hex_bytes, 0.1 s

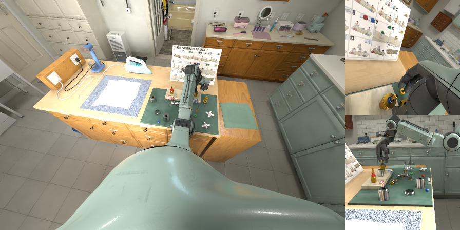R 208 646 668, 0 100 0, 86 0 52, 44, tips 19 24 149, 31 88 150, 8 88 149, -13 48 80. Camera 762, 0 83 56, 100 0 0

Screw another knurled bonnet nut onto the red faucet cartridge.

7CB82080F7F97F371A9CC800800800800800800800800800800800800
